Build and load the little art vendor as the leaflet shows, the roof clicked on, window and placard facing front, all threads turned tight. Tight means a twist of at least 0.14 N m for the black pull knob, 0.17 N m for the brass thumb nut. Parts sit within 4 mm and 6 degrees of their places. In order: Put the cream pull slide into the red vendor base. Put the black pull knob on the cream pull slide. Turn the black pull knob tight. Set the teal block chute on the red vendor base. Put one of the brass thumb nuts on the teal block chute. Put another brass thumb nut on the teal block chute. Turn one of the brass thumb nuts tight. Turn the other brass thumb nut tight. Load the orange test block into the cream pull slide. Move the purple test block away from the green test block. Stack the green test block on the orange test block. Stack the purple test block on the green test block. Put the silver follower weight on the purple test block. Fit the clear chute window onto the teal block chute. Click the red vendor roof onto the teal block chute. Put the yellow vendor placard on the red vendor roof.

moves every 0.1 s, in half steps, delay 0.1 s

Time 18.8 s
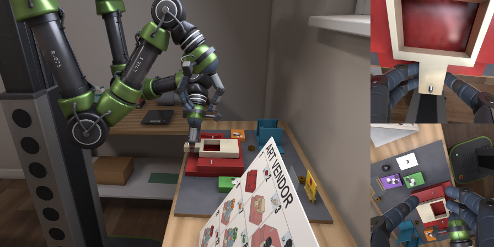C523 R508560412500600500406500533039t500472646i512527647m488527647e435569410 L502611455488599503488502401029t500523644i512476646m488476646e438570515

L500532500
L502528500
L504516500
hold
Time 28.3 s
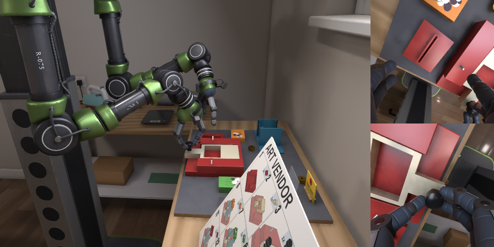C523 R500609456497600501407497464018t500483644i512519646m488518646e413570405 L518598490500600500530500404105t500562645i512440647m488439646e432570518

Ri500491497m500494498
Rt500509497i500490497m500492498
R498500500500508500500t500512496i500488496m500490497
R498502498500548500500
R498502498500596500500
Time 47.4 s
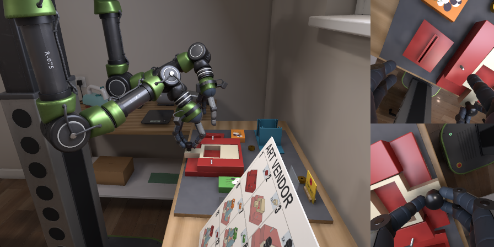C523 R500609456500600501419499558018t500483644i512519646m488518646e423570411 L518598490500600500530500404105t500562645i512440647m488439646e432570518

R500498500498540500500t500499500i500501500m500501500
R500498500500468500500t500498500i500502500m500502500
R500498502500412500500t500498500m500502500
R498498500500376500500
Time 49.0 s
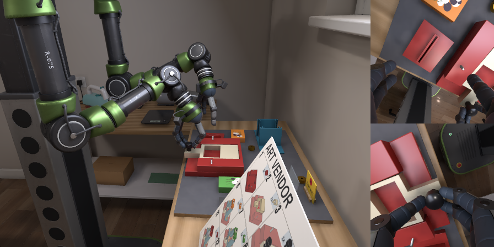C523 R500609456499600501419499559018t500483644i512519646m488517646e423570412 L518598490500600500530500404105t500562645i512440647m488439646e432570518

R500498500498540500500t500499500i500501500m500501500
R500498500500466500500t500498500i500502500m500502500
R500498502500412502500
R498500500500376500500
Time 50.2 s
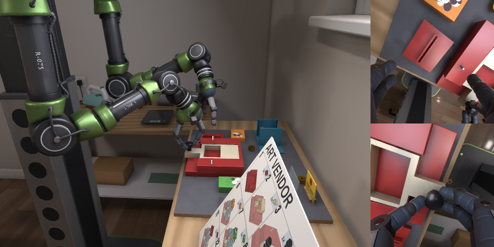C523 R500609456499600500402499481018t500483643i512518645m488518646e414570404 L518598490500600500530500404105t500562645i512440647m488439646e432570518

R500498500500640498500t500509497i500492498m500490497
R500498500498642498500t500510497i500491498m500489497
R500498500498636500500t500512496i500490497m500488496
R500496500498596500500t500513495
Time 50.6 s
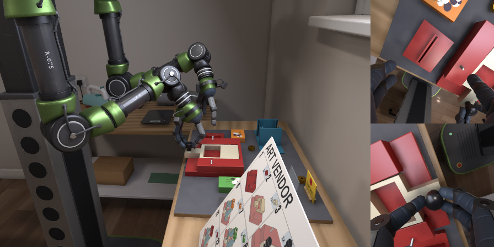C523 R500609456500600501413499550018t500483644i512518646m488518646e420570409 L518598490500600500530500404105t500562645i512440647m488439646e432570518

R500498500498550500500t500512496
Rt500510496i500491497m500489496
R502498500500504500500t500509497i500492498m500490497
Rt500508497i500493498m500491497
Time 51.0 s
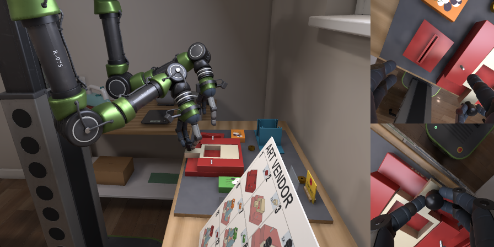C523 R500609456500600500442500581018t500483644i512518646m488518646e425570414 L518598490500600500530500404105t500562645i512440647m488439646e432570518

hold
Rt500505498i500495498m500493498
R500498500500496500500t500502499i500498499m500498499
R500498502500488500500t500499500i500501500m500501500
R500500502500450500500t500498500i500502500m500502500
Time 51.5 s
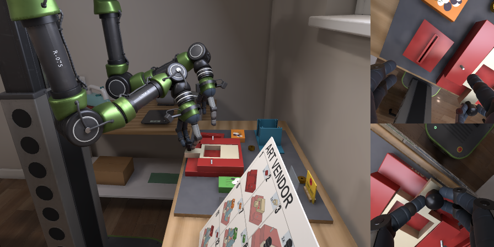C523 R500609455500600500441500581020t500482644i512519646m488519647e426570414 L518598490500600500530500404105t500562645i512440647m488439646e432570518

R500500502500408500500t500497500i500502500m500502500
R498500502500374500500t500498500
R494498499500364500500t500499500
R494498499502362500500
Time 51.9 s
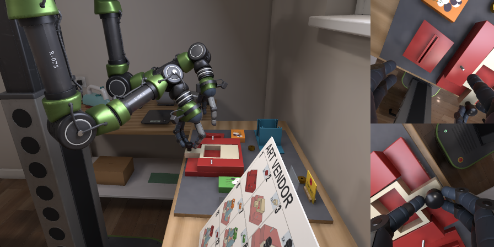C523 R500609456499600500413500549025t500480644i512522646m488521647e421570410 L518598490500600500530500404105t500562645i512440647m488439646e432570518

R496498500502370498500t500501501i500497500m500497500
R500498500502406496500i500499500m500497499
R500498500502456496500t500508498i500493499m500492498
R500498500500528498500t500515493i500488496m500487495
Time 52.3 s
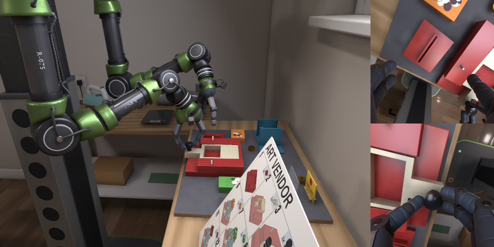C523 R500609456499600500403499476023t500480645i512520646m488519646e413570404 L518598490500600500530500404105t500562645i512440647m488439646e432570518

R498500498500588500500t500511495i500491497m500490496
R498500500500626500500t500510497i500492498m500490497
R502498500500640500500
R502498498500642498500t500512496i500490497m500488497
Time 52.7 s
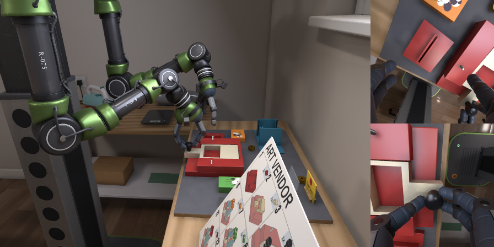C523 R499609456499600500402499520018t500483644i512518646m488518646e418570407 L518598490500600500530500404105t500562645i512440647m488439646e432570518

R502498498498636498500t500510496i500492497m500491497
R500498500498594500500t500503499i500497499m500497499
R500498500498540500500t500499500i500501500m500501500
R500498502500468500500t500497500i500502500m500502500
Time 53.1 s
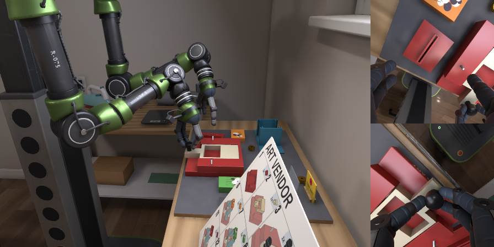C523 R500609456500600500436500577019t500483644i512519646m488518646e424570413 L518598490500600500530500404105t500562645i512440647m488439646e432570518

R500498502500412500500
R498500502500376500500
R498500500500364500500
R496498500500362498500
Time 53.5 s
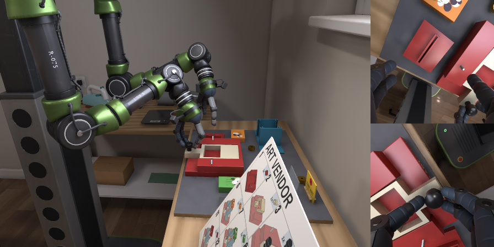C523 R500609456499600500413499549024t500480644i512521646m488520646e420570409 L518598490500600500530500404105t500562645i512440647m488439646e432570518

R498498500500368498500t500501501i500497500m500498500
R498498500500406496500t500505499i500495499m500494499
R500498500502456498500t500513495i500489496m500488496
R500498498502528498500t500520491i500484494m500483494
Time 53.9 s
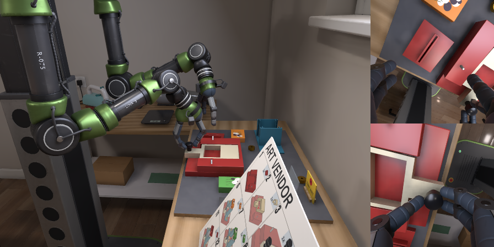C523 R500609456499600499403499476022t500481644i512519646m488519646e413570404 L518598490500600500530500404105t500562645i512440647m488439646e432570518

R500500498500588500500t500517493i500485495m500485494
R498500498500626500500
R500498500500640498500m500486495
R500498500498642498500t500515494i500487496
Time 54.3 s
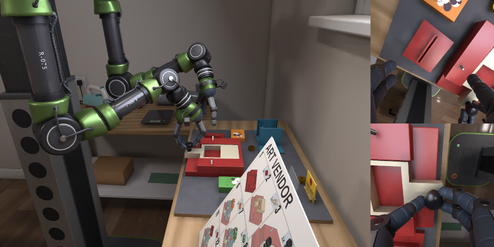C523 R500610456499600500400499510018t500483643i512518645m488517646e416570406 L518598490500600500530500404105t500562645i512440647m488439646e432570518

R500498500498634498500t500511496i500491497m500490497
R500496500498594500500t500504499i500497499m500496499
R500496500498540500500t500499500i500501500m500501500
R500498500500468500500t500498500i500502500m500502500
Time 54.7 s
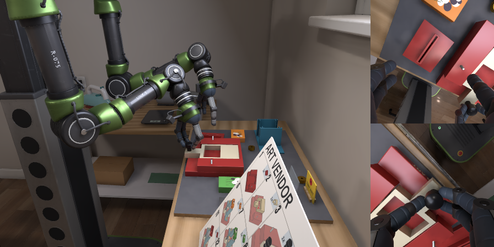C523 R500609456500600500436500576018t500483644i512518646m488517646e424570413 L518598490500600500530500404105t500562645i512440647m488439646e432570518

R500498500500412500500
R498500502500376500500
R496498500500364500500
R496498500500362500500
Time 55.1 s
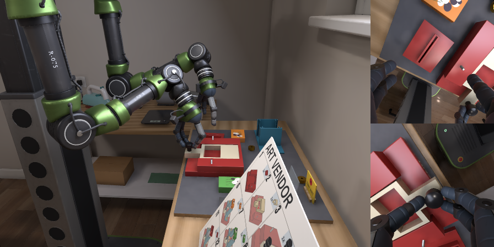C523 R500609456499600500413499549023t500481644i512521646m488519646e420570409 L518598490500600500530500404105t500562645i512440647m488439646e432570518

R498498500502368498500t500496502i500497501m500499501
R500498502502406496500t500501501i500498500m500497500
R500498500502456496500t500511497i500492498m500490497
R500498500500528498500t500520492i500485495m500484494
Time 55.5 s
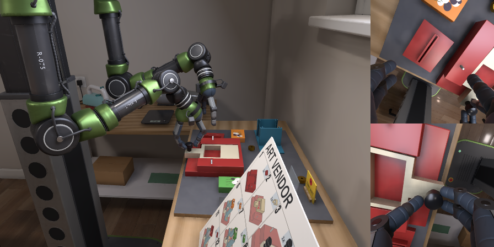C523 R500609456500600500404500472023t500479645i512520646m488518647e413570404 L518598490500600500530500404105t500562645i512440647m488439646e432570518

R500500498500588500500t500518492i500485494
R500500498500626500500t500516494i500486495
R500498498500640498500t500513495i500487496m500488496
R500498498498642498500t500512496i500488496m500489496
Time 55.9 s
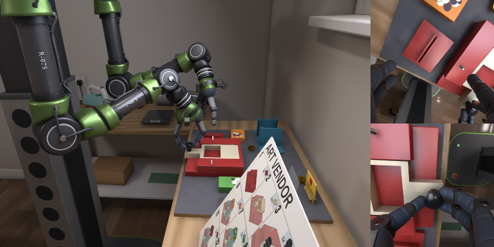C523 R500609456499600500400499510017t500483644i512519646m488516646e416570406 L518598490500600500530500404105t500562645i512440647m488439646e432570518

R498498500498636500500t500509497i500492497m500492497
R500498500498594500500t500503499i500497499m500497499
R500498500498540500500t500499500i500501500m500501500
R500498500500468500500t500498500i500503500m500501500
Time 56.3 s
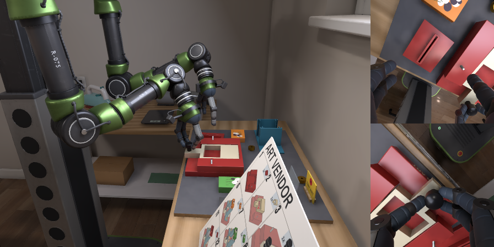C523 R500609456500600500438500578019t500483644i512518646m488518646e425570414 L518598490500600500530500404105t500562645i512440647m488439646e432570518

R500498502500412500500t500498500i500503500m500501500
R500498502500378500500
R498498500500364500500
R496498500500362500500
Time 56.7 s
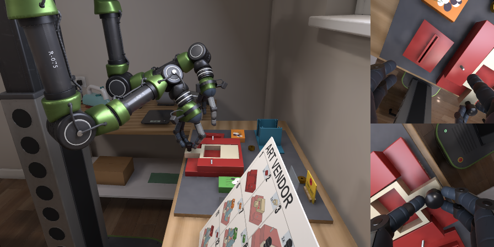C523 R500609456499600500408499540023t500480644i512522646m488520646e418570408 L518598490500600500530500404105t500562645i512440647m488439646e432570518

R496498500502368498500t500500501i500497500m500499500
R498498500502406496500i500499500m500498500
R500498500502456496500t500509497i500493498m500491497
R500500500502528498500t500517493i500487496m500485495
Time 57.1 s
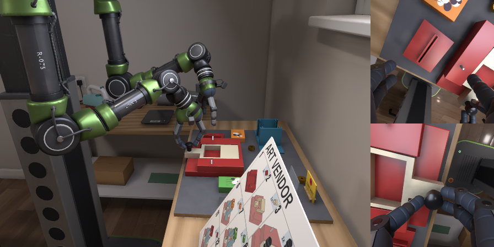C523 R500609456499600499403499476023t500480645i512520646m488519646e413570404 L518598490500600500530500404105t500562645i512440647m488439646e432570518

R498500500500586500500t500511496i500491498m500490497
R498500500500626500500t500509497i500492498
R500498500500640500500t500510497m500490497
R500498498500644498500t500511496m500488496
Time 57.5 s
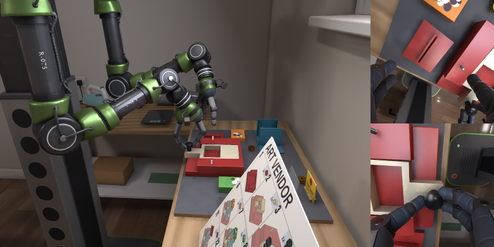C523 R500609456499600500400499509018t500483644i512517645m488518646e416570406 L518598490500600500530500404105t500562645i512440647m488439646e432570518

R502498502500636498500t500512495m500486495
R504498504498598498500t500510496i500498499
Rt500510497i500499500m500483495
R506498505498518500500t500508498i500501501
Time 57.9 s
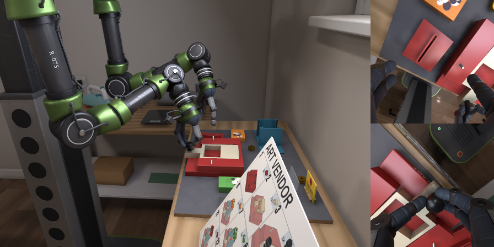C523 R499609455500600500438500579015t500485643i512512644m488522647e425570414 L518598490500600500530500404105t500562645i512440647m488439646e432570518

Rt500507498i500502501m500482494
Rt500506498i500504501m500486496
Rt500504499i500503501m500490497
Rt500501499i500501500m500496499
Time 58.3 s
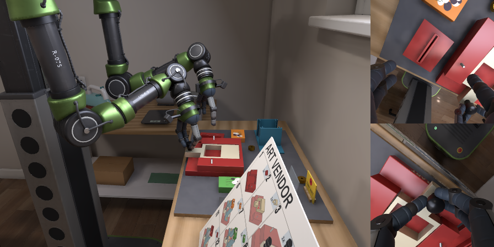C523 R499609455500600500441500581016t500485643i512512644m488522647e425570414 L518598490500600500530500404105t500562645i512440647m488439646e432570518

R504498504500494500500t500499500m500501500
R503498506500472500500t500498500i500502500m500501500
R505498508500448500500t500496500i500504500m500502500
R505498510502430500500m500502500
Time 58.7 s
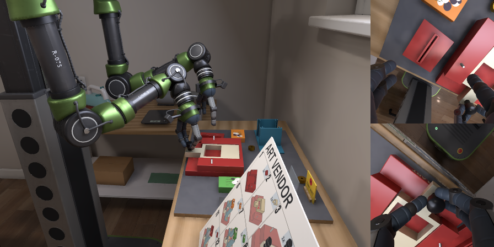C523 R499609455500600499435500576019t500483644i512513644m488524647e424570413 L518598490500600500530500404105t500562645i512440647m488439646e432570518

R503498510502428498500t500496502i500503502m500494499
R501498508502446498500t500496502m500493499
R501498506500470498500i500504502
Rt500499501i500502501m500499500
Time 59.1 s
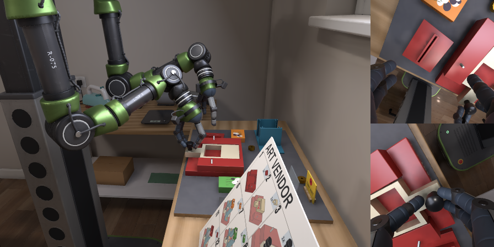C523 R500609456500600500413500549023t500479645i512516646m488521647e421570410 L518598490500600500530500404105t500562645i512440647m488439646e432570518

R500498504500498500500t500509497i500495498m500493497
R500498502502502500500t500518493i500487495m500487495
R498498502502508500500t500522490i500482493m500482493
R500498500500526500500
